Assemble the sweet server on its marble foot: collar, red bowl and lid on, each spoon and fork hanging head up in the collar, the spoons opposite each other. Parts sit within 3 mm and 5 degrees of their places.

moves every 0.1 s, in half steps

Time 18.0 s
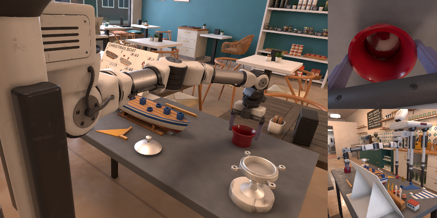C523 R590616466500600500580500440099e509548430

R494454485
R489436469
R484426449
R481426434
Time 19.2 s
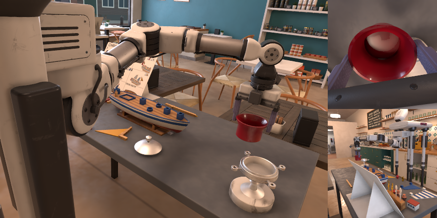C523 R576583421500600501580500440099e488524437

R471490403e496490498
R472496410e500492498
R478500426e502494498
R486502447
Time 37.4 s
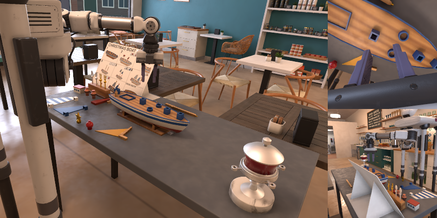C523 R486578503500600499600500505036e397524498

R426514574500472500500
R426514576500472500500
R428514576502474502500e455496479
R428514574502474502500e459492478
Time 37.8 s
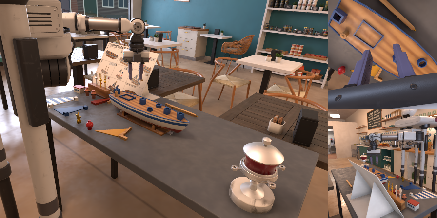C523 R470582520500600499597500526036e384525494

R428512574500472500500
R428512574500472500500
R428516574502472502500
R428514574502472502500
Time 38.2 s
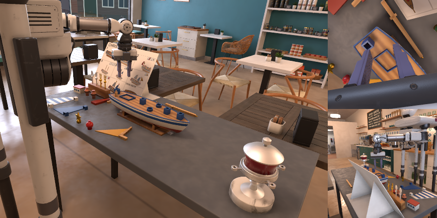C523 R454585536500600499589500546036e378526490

R426514574500472500500
R426514574500472500500
R428516574502474500500
R430514574502474502500
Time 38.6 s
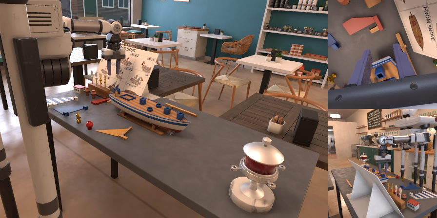C523 R438588553500600499577500563036e375528489

R435512567502474502500
R444512558502478500500
R457508545502484500500
R471506529500488502500
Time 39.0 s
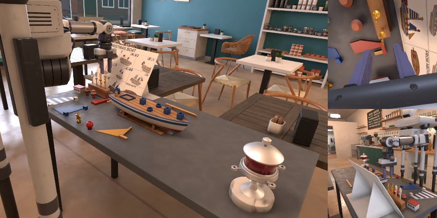C523 R426590566501600499566500575036e376531491

R486504516
hold
hold
hold
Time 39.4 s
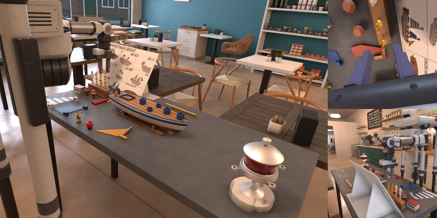C523 R424591568500600499564501577036e377531491

R504510498
R508524495502500498500
R506536495
R500540498500500500500
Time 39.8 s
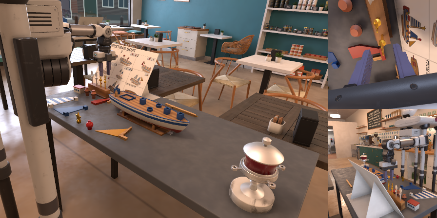C523 R425595567500600500564500577036e376533491

R500538500
R500532500
R500526500
R500522500
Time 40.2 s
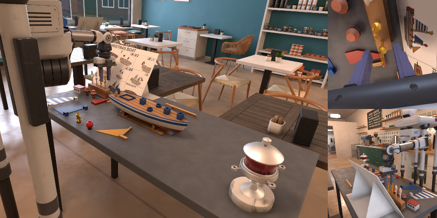C523 R425603567500600500564500577036e376537492

R500514500
hold
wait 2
R500500500500500500464
hold
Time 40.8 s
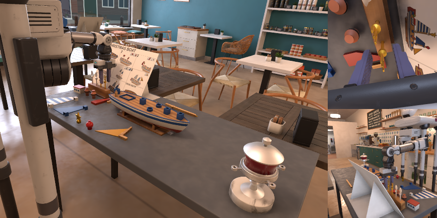C523 R425605567500600500564500577036e376538492

hold
hold
hold
hold
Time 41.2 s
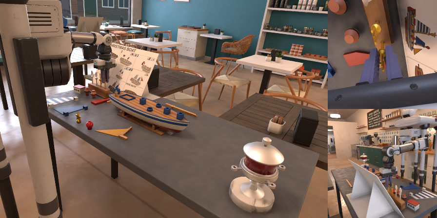C523 R425605567500600500564500577012e376538492

R500492500
R500476500
R500458500
R500448500
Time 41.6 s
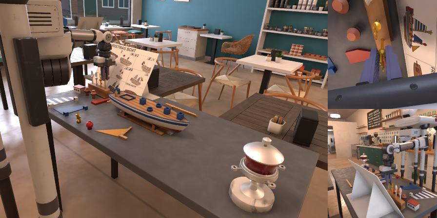C523 R425600567500600500564500577012e376535491

R507442493500502500500
R518436482500506500500e497474492
R534438464500508500500
R553448446500508500500
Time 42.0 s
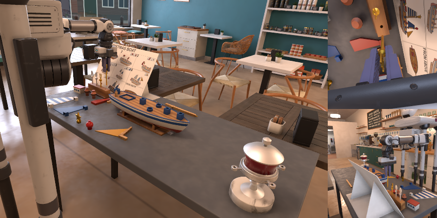C523 R429586563500600500567500574012e376529490

R565458433498510500500
R570466426498510500500
R572472424498510500500
R574476424498510498500
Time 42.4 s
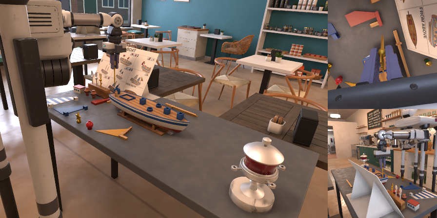C523 R444578547500600500572500569012e376523488

R574480424500510498500
R574484422500510498500
R574486422498512500500
R574488422498512500500
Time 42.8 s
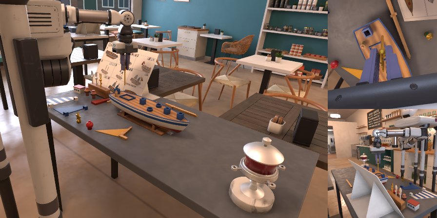C523 R460574530500600500578500563012e380518489

R574488422500510500500e534490514
R574490420500510500500
R574492420498510498500
R574492422498510498500
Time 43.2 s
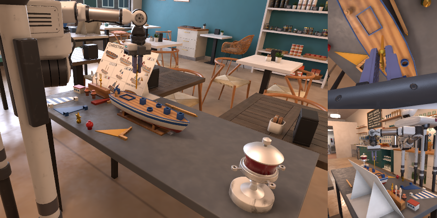C523 R476572512500600500582500557012e388515492

R574494422500510500500e557506526
R574496420500510500500e564522531
R574496420498510500500e569510525
R574496422500512500500e576494516
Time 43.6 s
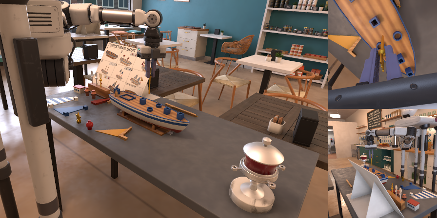C523 R492571495500600500586500550012e402516498

R574496420500512498500
R574498420500510498500
R574498422500510500500
R574500420500510500500e593498502
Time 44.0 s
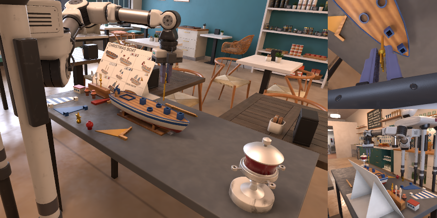C523 R508571477500600500590500543012e421513499

R574500420500510498500e597526506
R572500422500510498500e599528499
R572502420498510500500
R574502420500510500500
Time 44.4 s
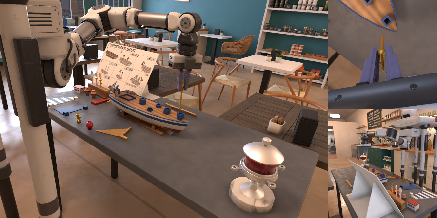C523 R524571460500600500593500536012e443517498

R574502420500512500500
R572502420500512498500
R572502420500510498500
R574502420500510498500
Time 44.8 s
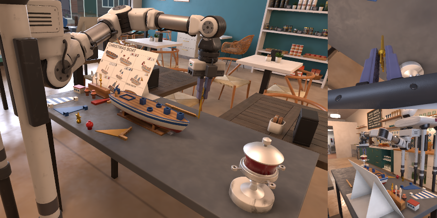C523 R540571442500600500596501528012e464516489

R574504420500510498500
R572504420500510498500e584512443
R572504422500510500500e582514437
R572504422500510500500e577512429
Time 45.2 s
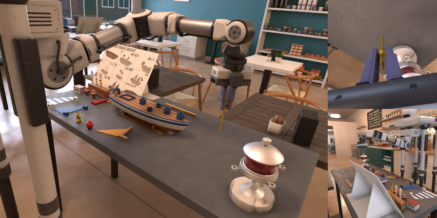C523 R556572424499600500598501521012e483518476

R568504424500510498500e569512428
R563504429500510498500
R552502444500508498500
R538502460500506498500
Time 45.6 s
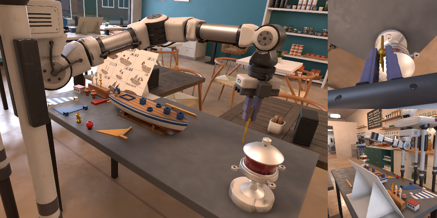C523 R569573409499600500599501513012e496520461

R522500478
R509500491
hold
hold
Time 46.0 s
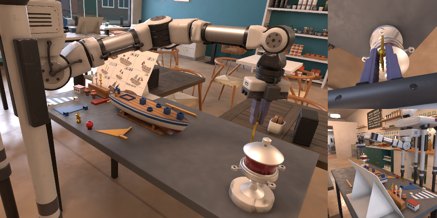C523 R572573406500600500599500512012e498521457

R500508504
R498518504
R498522502
R500520502500500502500
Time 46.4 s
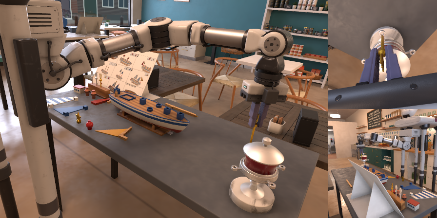C523 R572576406500600499599500512012e498522458

R500520500
R500520500
R500526500
R500534500
